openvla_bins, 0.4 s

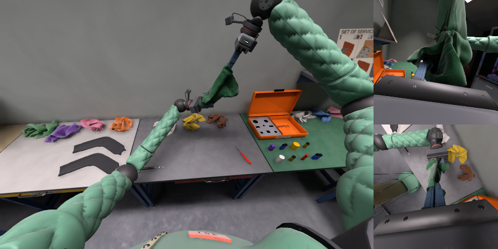R 188 -256 544, -30 63 72, 26 -67 69, 2. L 145 -121 710, 89 1 -46, -35 66 -67, 36. Base. Head -5 44. Camera 1581, 0 -71 -70

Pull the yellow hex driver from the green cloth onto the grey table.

128 128 128 128 128 128 11 128 129 128 128 128 128 91 128 128 128 128 128
